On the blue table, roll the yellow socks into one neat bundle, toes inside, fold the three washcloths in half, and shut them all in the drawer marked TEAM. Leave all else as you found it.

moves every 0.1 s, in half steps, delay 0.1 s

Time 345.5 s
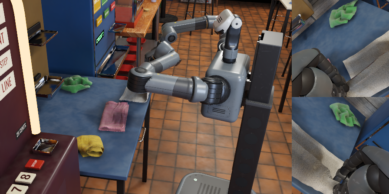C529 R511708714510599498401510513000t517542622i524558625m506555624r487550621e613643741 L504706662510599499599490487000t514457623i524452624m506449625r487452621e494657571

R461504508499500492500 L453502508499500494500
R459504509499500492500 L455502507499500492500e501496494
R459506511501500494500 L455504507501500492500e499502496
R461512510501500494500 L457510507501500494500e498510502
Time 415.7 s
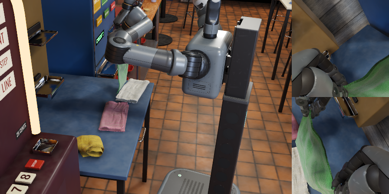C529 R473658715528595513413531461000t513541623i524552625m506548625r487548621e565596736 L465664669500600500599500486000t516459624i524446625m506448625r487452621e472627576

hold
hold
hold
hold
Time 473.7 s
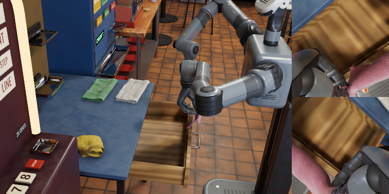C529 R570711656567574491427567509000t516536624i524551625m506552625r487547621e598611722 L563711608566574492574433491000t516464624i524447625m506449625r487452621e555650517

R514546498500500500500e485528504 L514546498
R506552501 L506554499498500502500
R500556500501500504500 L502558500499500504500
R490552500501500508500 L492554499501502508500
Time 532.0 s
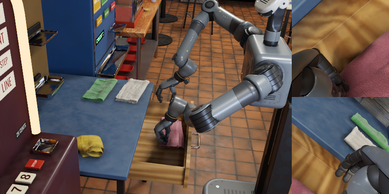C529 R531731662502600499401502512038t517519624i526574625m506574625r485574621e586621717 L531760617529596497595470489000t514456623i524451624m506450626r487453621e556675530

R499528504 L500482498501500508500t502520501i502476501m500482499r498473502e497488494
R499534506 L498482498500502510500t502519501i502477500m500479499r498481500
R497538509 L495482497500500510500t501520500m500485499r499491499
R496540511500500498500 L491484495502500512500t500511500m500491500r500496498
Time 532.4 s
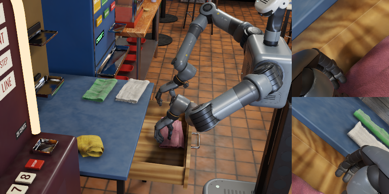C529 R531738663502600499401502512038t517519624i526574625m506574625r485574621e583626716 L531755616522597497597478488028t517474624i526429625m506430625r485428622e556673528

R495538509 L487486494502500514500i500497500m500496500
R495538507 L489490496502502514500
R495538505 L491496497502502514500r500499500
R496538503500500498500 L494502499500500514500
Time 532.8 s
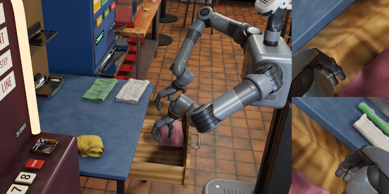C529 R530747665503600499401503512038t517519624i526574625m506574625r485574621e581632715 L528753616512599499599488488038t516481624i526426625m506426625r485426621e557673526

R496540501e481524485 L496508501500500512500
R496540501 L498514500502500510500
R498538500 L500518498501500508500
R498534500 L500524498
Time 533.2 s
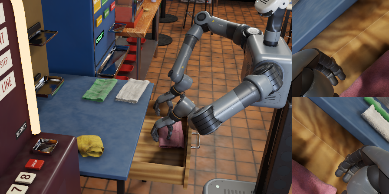C529 R529755665504600499401504512038t517519624i526574625m506574625r485574621e577638713 L527756616504600499599496488038t516481624i526426625m506426625r485426621e558676526

R500532500 L500528500500500502500
R500526500 L500526502
R500516500 L500522500e499504506
R500508500
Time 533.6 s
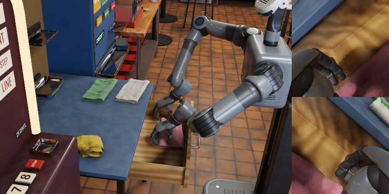C529 R529761665504600499401504512038t517519624i526574625m506574625r485574621e576641712 L527761616503600500599497488038t516481624i526426625m506426625r485426621e559678528

L500502500
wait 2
R500502500 L500502500t501500500
L500504500
R500502500
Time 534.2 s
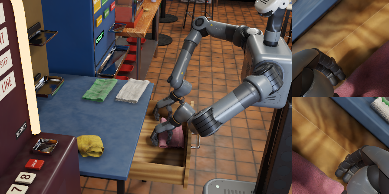C529 R529762665504600499401504512038t517519624i526574625m506574625r485574621e576643712 L527762616503600500599497488038t517481624i526426625m506426625r485426621e559678528

hold
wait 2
R500502500 L500504500t501499499
R500504500
L500504500
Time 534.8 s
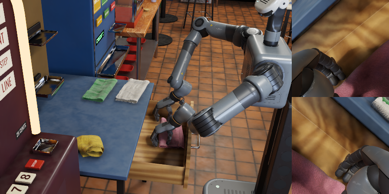C529 R529762665504600499401504512038t517519624i526574625m506574625r485574621e576643712 L527762616503600500599497488038t517481623i526426625m506426625r485426621e559678528

L500504500
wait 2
R500502500 L500504500t501499501
R500504500 L500506500
hold
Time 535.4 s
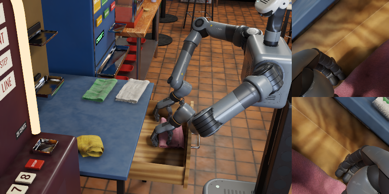C529 R529763665504600499401504512038t517519624i526574625m506574625r485574621e576643711 L527763616503600500599497488038t517481623i526426625m506426625r485426621e559678528

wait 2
R500502500
R500504500
hold
Lt502499500
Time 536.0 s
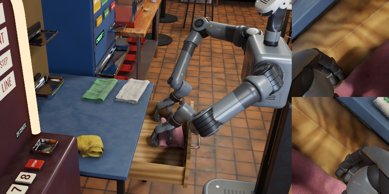C529 R529763665504600499401504512038t517519624i526574625m506574625r485574621e576644711 L527763616504600500599496488038t516481624i526426625m506426625r485426621e559678528

hold
hold
R500502500
R500504500
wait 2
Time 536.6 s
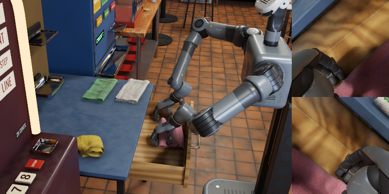C529 R529764665504600499401504512038t517519624i526574625m506574625r485574621e576644711 L527763616504600500599496488038t516481623i526426625m506426625r485426621e559678528

hold
hold
R498502500
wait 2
R498504500 Lt503499501
R498506500
hold
R500504500t500501500
Lt502499500
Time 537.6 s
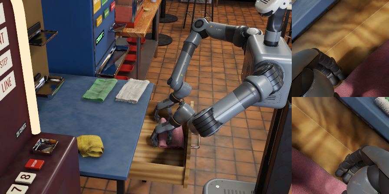C529 R529764665504600499401504512038t516519623i526574625m506574625r485574621e575645711 L527762616504600500599496488038t517480624i526426625m506426625r485426621e559678528

hold
Rt500503500i500497500m500497500r500497500 Lt501495500i500504500m500503500r500502500
R502504500t500505500i500495500m500495500r500495500 L502508500t500493500i499506500m500505500r500505500
R504504501m500495500 L504508499i499506500m500505500
R504504501t501505500i500495500m500495500r500495500 L506508497t501493500i499506500m500505500r500504500
R504504501t501504500i500495500m500495500r500495500 L506508497t501493499i499506500m500505500r500504500
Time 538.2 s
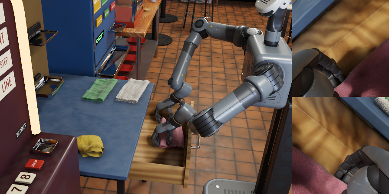C529 R530764665504600499401504512031t516522624i526570625m506570625r485570621e576645711 L528762616504600500599496488029t516477624i525432625m506430625r485430621e559679528

R506504501t500504500i500495500m500495500r500495500 L504508497t501493499i499506500m500505500r500504500
R506504499t500504500i500495500m500495500r500495500 L504508497t501493500i499507500m500505500r500504500
R506504499t500504500i500495500m500495500r500495500 L506508497t501499500i499507500m500505500r500504500
R506504499t500503500i499495500m500495500r500495500 L506508497i499507500m500505500r500504500
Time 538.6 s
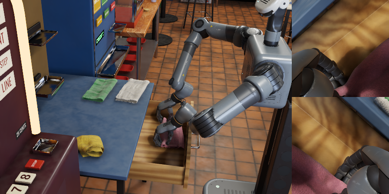C529 R531764664504600499401504512019t517528623i525564625m506563625r486563621e576645712 L529762616503600500599497488017t516472624i525440625m506437625r486435621e559679528

R506504499t500503500i499494500m500495500r500495500 L506508497i499508499m500505500r500504500
R506504499t500503501i499494500m500495500r500495500 L506508499i499508499m500506500r500504500
R506504501t500503501i499494500m500494500r500495500 L508508499i499507499m500506500r500504500
R506504501t500504500i499493499m500494499r500495500 L510506498i499507499m500506500r500504500
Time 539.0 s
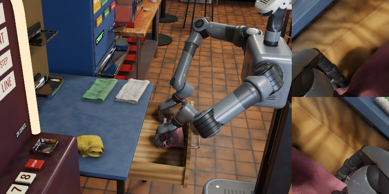C529 R532764664504600499401504512009t516532624i524558625m506557625r487557621e577645712 L530762616503600500599497488009t516471623i524447625m506443625r486440621e559679528

R508504501t500505500i499492499m500494499r500495500 L510506496m500506499r500505500
R508504499t500506500i499492499m500494500r500495500 L508508497m500506499r500505500
Rt501501500i500495499m500494500r500495500 Lm500506499r500505500
Rt501501499i500497498m500493499r500495500 Lt501492498i500505498m500502499r501507500
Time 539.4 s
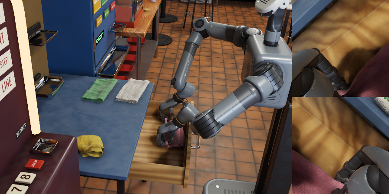C529 R533764664504600499401504512005t516533625i524555626m506554626r487552621e577645713 L531762615503600500599497488007t517473624i524451625m506448625r487445621e560680527

R502506502t502517495i499488496m500494497 Lt502478494i499512495m500505497r501507500
Rt504531489i499483493m500492495 Lt504467488i499518492m500508495
Rt506541482i498478490m500490493 L502506498t504464485i498519490m500509494
Lm500509495
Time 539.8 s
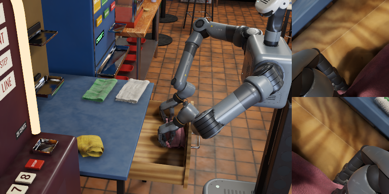C529 R534764664504600499401504512002t516533624i524552625m506552626r487548621e577645713 L531762615503600500599497488003t516471623i524453624m506450624r487452621e560680527

Lt504465485
Lm500509496
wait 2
R500498502 L498498498
R500488502 L498490498m500510495
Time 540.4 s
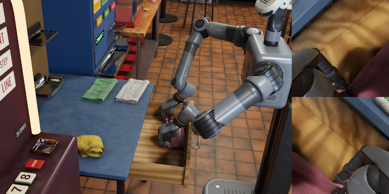C529 R534763664504600499401504512002t516534624i524552625m506552625r487548621e577644713 L531762615503600500599497488002t517469623i524451624m506450624r487453621e560679527

R498476502502500502500 L498478498
R498466500 L498466498
R502458500500500502500 L498458500500500502500e491476493
R502454502501500504500 L496456501501500504500
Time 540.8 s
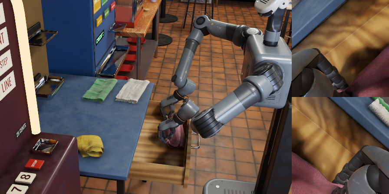C529 R534758664503600500401503512001t516534624i524552625m506552625r487548621e578641714 L531757615503600500599497488001t517469623i524451624m506450624r487453621e559678526

R504456501501498504500 L492456501501498504500
R504456499 L490456502
R502456500501500504500 L490456502501500504500
R500456500501500506500e516468510 L488456500499500506500
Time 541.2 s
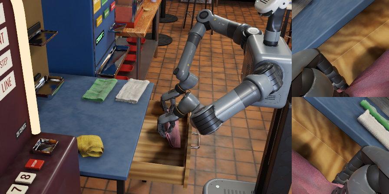C529 R534747664500600500401500512001t516534624i524552625m506552625r487548621e582633717 L529746615500600500599500489001t516469623i524451625m506450624r487453621e558672524

R494456501501500506500e513468506 L486456502499500506500
R490456502501500506500 L484456503501500506500
R486458502501502508500 L484458503501502508500
R482460503501502508500 L482460501501502508500e493476495
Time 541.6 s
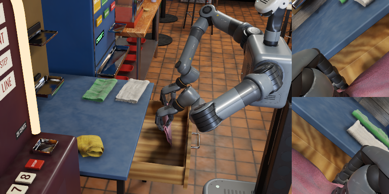C529 R532737664495600501401495513001t516534624i524552625m506552625r487548621e585627719 L526736616494600501599506488001t516468623i524451625m506450624r487453621e557669523

R480464503501500506500 L480464501501500506500
R480470503501500506500 L480470503501500506500
R484478503 L484478503
R488484502501500504500 L488484500501500504500
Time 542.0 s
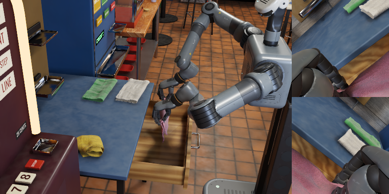C529 R528731665491600501401491513001t516534624i524552625m506552625r487548621e587624719 L522730616491600501599510488001t517468623i524451625m506450624r487453621e555665523

L492490499
R498498500
hold
R500500500
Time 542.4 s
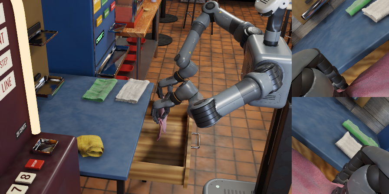C529 R527730665489599501401489513001t516534624i524552625m506552625r487548621e587624719 L520729616489599501599511488001t517468623i524450625m506450624r487453621e555665522

hold
hold
hold
hold
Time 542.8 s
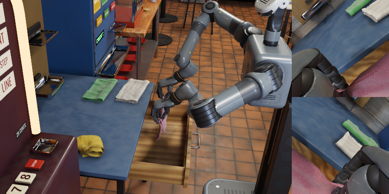C529 R527730665489599501401489513001t516534624i524552625m506552625r487548621e587624719 L520729616489599501599511488001t517468623i524450625m506450624r487453621e555665522

hold
hold
hold
hold
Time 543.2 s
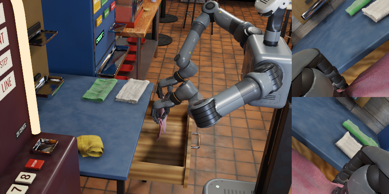C529 R527730665489599501401489513001t516534624i524552625m506552625r487548621e587624719 L520729616489599501599511488001t517468623i524450625m506450624r487453621e555665522

hold
hold
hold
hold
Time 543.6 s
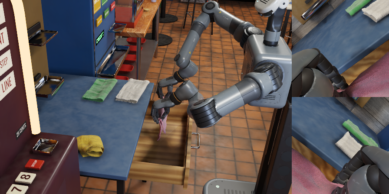C529 R527730665489599501401489513001t516534624i524552625m506552625r487548621e587624719 L520729616489599501599511488001t517468623i524450625m506450624r487453621e555665522

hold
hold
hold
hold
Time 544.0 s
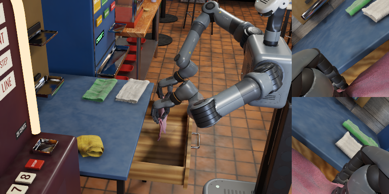C529 R527730665489599501401489513001t516534624i524552625m506552625r487548621e587624719 L520729616489599501599511488001t517468623i524450625m506450624r487453621e555665522

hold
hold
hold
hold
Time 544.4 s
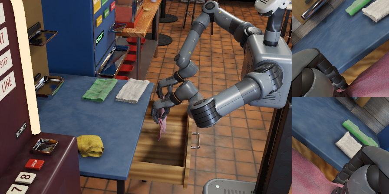C529 R527730665489599501401489513001t516534624i524552625m506552625r487548621e587624719 L520729616489599501599511488001t517468623i524450625m506450624r487453621e555665522

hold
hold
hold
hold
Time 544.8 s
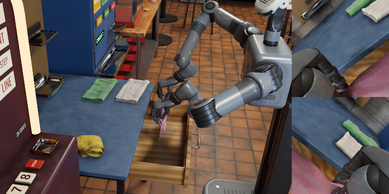C529 R527730665489599501401489513001t516534624i524552625m506552625r487548621e587624719 L520729616489599501599511488001t517468623i524450625m506450624r487453621e555665522

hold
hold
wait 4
R500504500 L500506500
R500510500 L500512500
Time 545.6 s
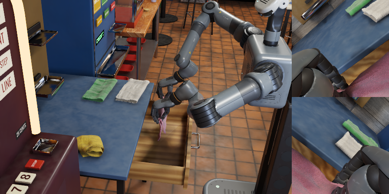C529 R527730665489599501401489513001t516534624i524552625m506552625r487548621e587624719 L520729616489599502599511488001t517468623i524450625m506450624r487453621e555665522

R500518500500500498500 L500518500500500498500
R500522500 L500522500
R500524502500500498500 L502524500500500498500
R502524500500500498500 L504524497500500498500
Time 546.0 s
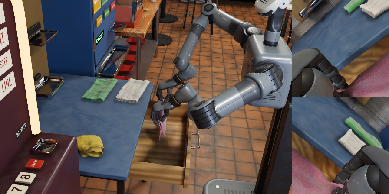C529 R527734665491600501401491513001t516534624i524552625m506552625r487548621e585627718 L520734616491600501599510488001t517468623i524451625m506450624r487453621e556667523

R508524499500500498500 L508524499500500498500
R516520497500500498500 L516522497500502498500e500504502
R522520499500500498500 L522520497500502498500
R524520498500498498500 L524518496500500498500
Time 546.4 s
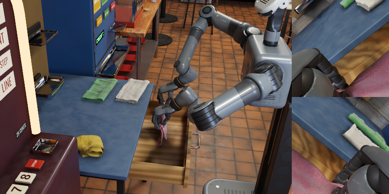C529 R529739665492600501401492513001t516534624i524552625m506552625r487548621e584629718 L523738616492600501599508488001t517468623i524451625m506450624r487453621e556669524

R526518498 L526518496
R526518496500500498500 L526518496500500498500
R522520497499500496500e493510495 L522520497499500496500
R514520498e491508493 L514522498499500496500
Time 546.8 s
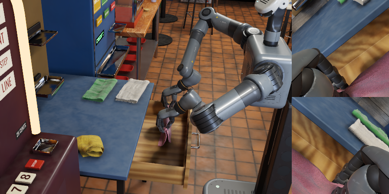C529 R535743664494600500401494513001t516534624i524552625m506552625r487548621e584632718 L529742615494600501599506488001t517468623i524451625m506450624r487453621e558672523

R504524499499500496500 L504524499499500496500
R496528503499500494500 L496526501499500494500
R490526502499500494500 L490526502499500494500
R486522502499500496500 L486524500499500496500
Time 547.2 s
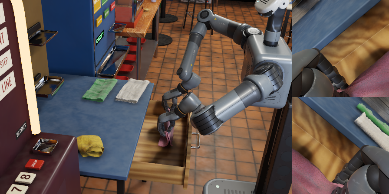C529 R535748664497600500401497513001t516534624i524552625m506552625r487548621e582634717 L529747615497600500599503488001t517468623i524451625m506450624r487453621e558673524

R484520503 L486520500
R486518502500500498500 L486516500500500498500
R486512502 L486512500
R488508502 L488508500e495494505
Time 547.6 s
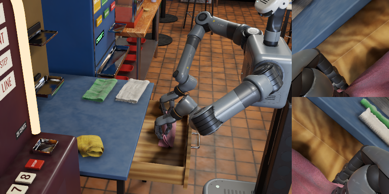C529 R532753664499600500401499513001t516534624i524552625m506552625r487548621e580637715 L526752616499600500599501488001t516468623i524451625m506450624r487453621e558675526

hold
hold
hold
R500490502 L500490500
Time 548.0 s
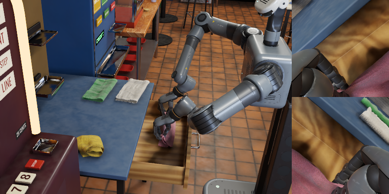C529 R531753664499600500401499513001t516534624i524552625m506552625r487548621e579637715 L525752616499600500599501488001t516468623i524451625m506450624r487453621e557674526

R500480500 L500480500
R500466500 L500468500
R500456500500500502500 L500458500500500502500
R500450500 L500450500
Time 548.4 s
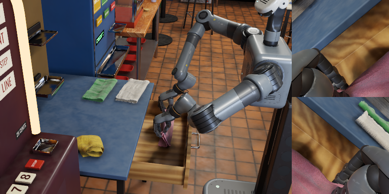C529 R531747665499600500401499513001t516534624i524552625m506552625r487548621e581633716 L524746616498600500599501488001t516468623i524451625m506450624r487453621e557672525

R500446500500500502500 L498448500501500504500
R498444502501500504500 L496444501e493472493
R498444500 L498444500e491466493
R498442498 L498442498
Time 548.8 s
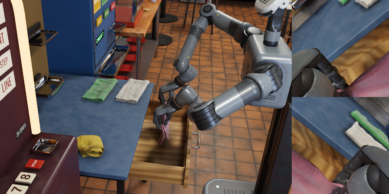C529 R531736665497600500401497513001t516534624i524552625m506552625r487548621e585627718 L524736616497600500599503488001t516468623i524451625m506450624r487453621e556668523

R495442495 L497444496500500500500
R494442491 L494442491
R494444489e514464496 L492442489
R492444485 L490444487
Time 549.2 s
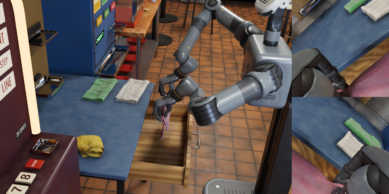C529 R530724663496600500401496513001t516534624i524552625m506552625r487548621e589620719 L523723614496600500599504488001t516468623i524451625m506450624r487453621e555662521

R492446485 L490446485
R489450483 L489450483
R485452484 L485450484e505466481
R479454481500500498500 L481452481502500498500e506466485
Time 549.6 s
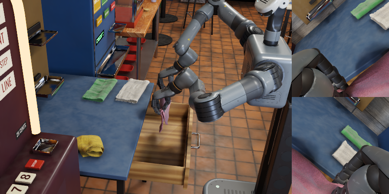C529 R527712660497600500401497513001t516534624i524552625m506552625r487548621e592613718 L521712611496600500599504488001t516468623i524451625m506450624r487453621e556655517

R473454480 L473452480e507464483
R466454477502500498500 L466454477500500498500
R464456475 L462456476500500498500
R459462474500498498500 L459460474499500496500
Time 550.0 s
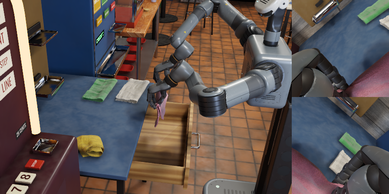C529 R521702655498600501401498513001t516534624i524552625m506552625r487548621e591610716 L515702607498600500599502488001t516468623i524451625m506450624r487453621e558648513

R455466475 L457464472
R455474475498500498500 L455472475
R456482477 L453482473500498498500
R454488477499500496500 L453488475
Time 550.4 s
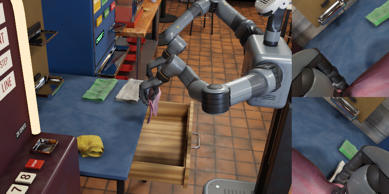C529 R510696649500600500401500513001t516534624i524552625m506552625r487548621e585608709 L504695600500600500599500488001t516468623i524451625m506450624r487453621e560643510

R452494477e466502467 L452492475500500498500
R450496478499500496500 L449494474499500496500
R448496476 L447496472499500496500
R446498478500500498500m500488494 L448496476
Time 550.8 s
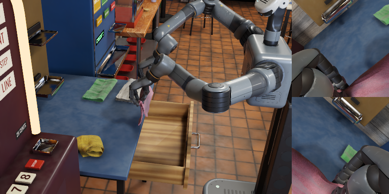C529 R499694644503600500401503513001t516534624i524552625m506552625r487548621e577610702 L493694595503600499599497488001t516468623i524451625m506450624r487453621e560641510

R444498481499500496500 L446498478500500498500
R445500486 L447498482499500496500
R446502490500500498500 L445500484499500496500
R442510495499500496500 L442508489499500496500e482500525
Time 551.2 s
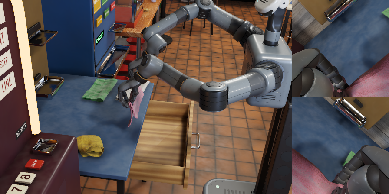C529 R487694640506600499401506513001t516534624i524552625m506552625r487548621e571615695 L481694591506600499599494488001t516468623i524451625m506450624r487453621e557642514

R441518497499500496500 L440518491
R453528499499500496500 L455526495500500498500
R474536500 L475534496499500496500
R502542500500500498500 L503540495499500496500
